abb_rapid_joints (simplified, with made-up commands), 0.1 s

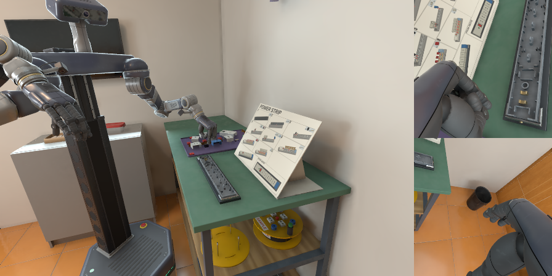R joints 85 81 -43 134 94 -100 35, 322 -260 313, 0 0 -100, 98 17 0, 96, tips 15 -12 123, 21 106 124, 4 106 125, -13 107 122, -28 104 102. L joints 104 53 -98 120 49 -62 9, 400 319 93, 5 -1 -100, -99 12 -5, 0, tips 21 -44 80, 17 -48 125, 6 -43 74, -10 -40 66, -23 -39 59. Torso joints 561. Base. Camera 911 -516 454, -50 80 -33, 86 51 -6
T_ROB_R: MoveAbsJ [85.0,80.9,-42.9,134.4,94.0,-100.1,34.9], v10, fine, tool0;
T_ROB_R: g_MoveTo 96.0;
T_ROB_R: Set_thumb [15.0,-12.1,123.1];
T_ROB_R: Set_index [21.1,105.7,124.2];
T_ROB_R: Set_middle [4.0,106.3,125.3];
T_ROB_R: Set_ring [-12.5,106.7,121.6];
T_ROB_R: Set_little [-28.1,104.4,102.2];
T_ROB_L: MoveAbsJ [104.5,52.9,-98.3,120.0,48.5,-62.2,8.7], v10, fine, tool0;
T_ROB_L: g_MoveTo 0.0;
T_ROB_L: Set_thumb [21.2,-44.4,80.1];
T_ROB_L: Set_index [17.1,-48.1,124.6];
T_ROB_L: Set_middle [6.0,-43.4,74.3];
T_ROB_L: Set_ring [-9.7,-40.1,66.4];
T_ROB_L: Set_little [-22.5,-38.5,59.4];
Set_torso [561.2];
Set_base [0.0,0.0,0.0];

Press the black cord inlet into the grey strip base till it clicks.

T_ROB_R: MoveAbsJ [84.9,81.2,-42.7,134.2,94.3,-100.2,35.1], v20, fine, tool0;
T_ROB_R: Set_thumb [14.9,-12.0,123.1];
T_ROB_L: MoveAbsJ [106.9,56.6,-102.8,123.1,41.2,-60.5,22.9], v200, fine, tool0;
T_ROB_L: Set_thumb [21.0,-44.2,79.9];
T_ROB_L: Set_index [16.7,-47.9,124.8];
T_ROB_L: Set_middle [6.5,-43.8,74.7];
T_ROB_L: Set_ring [-9.7,-40.1,66.3];
T_ROB_L: Set_little [-22.5,-38.5,59.3];
Set_torso [559.9];
